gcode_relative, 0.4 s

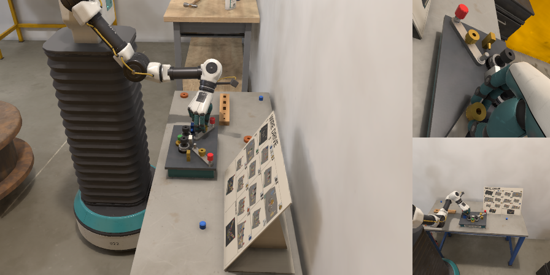R 475 -350 889, 0 -1 -100, -41 -91 1, 18, tips 13 27 124, 24 61 126, 6 59 125, -10 43 56, -22 42 51. Base. Camera 548 -1588 1696, -4 82 -57, 100 5 0

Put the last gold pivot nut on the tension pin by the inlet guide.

G91 G1 X2.7 Y1.2 Z1.2 A0.2 B0.2 C14.9 S31.7
M100 (thumb) -2.3 -11.3 1.4
M100 (index) 0.9 12.7 1.4
M100 (middle) 0.0 10.9 0.5
M100 (ring) 0.2 -1.3 4.3
M100 (little) -0.4 -1.1 2.3
